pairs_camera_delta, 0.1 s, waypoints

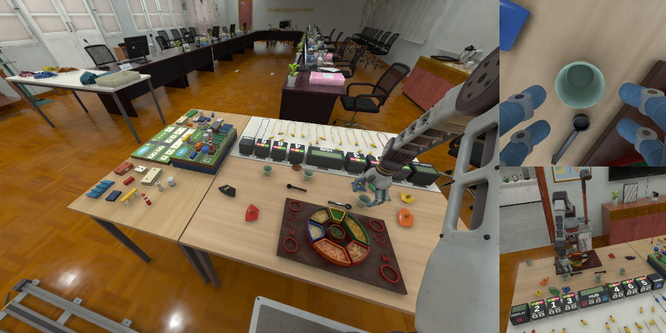R 517 131 743, -1 75 67, 26 64 -72, 65, tips 19 -40 146, 18 41 146, -18 41 146, -18 -40 146. Base. Head 15 42. Camera 674, 0 -74 -67

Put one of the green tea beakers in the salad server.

position x=+14 y=+3 z=+10 rotation rx=+0.3 ry=+0.9 rz=+0.2 grip=+1 thumb thumb_x=+0 thumb_y=+0 thumb_z=+0 index index_x=+0 index_y=+1 index_z=+0 middle middle_x=+0 middle_y=+1 middle_z=+0 ring ring_x=+0 ring_y=-1 ring_z=+0 | base forward=+0 left=+0 turn_left=+0.0 | head pan=+0.7 tilt=-1.0
